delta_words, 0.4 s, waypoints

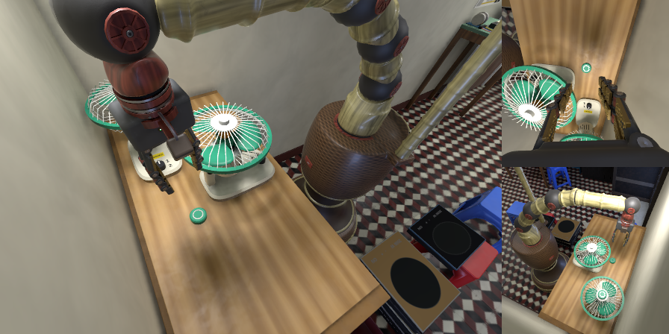R -118 351 270, 1 99 13, -78 9 -62, 58. Camera 614, 4 78 63, 100 -5 0

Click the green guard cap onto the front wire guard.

R left 7 down 85 near 2 tipaway 5 cw 34 tipleft 4 open 1
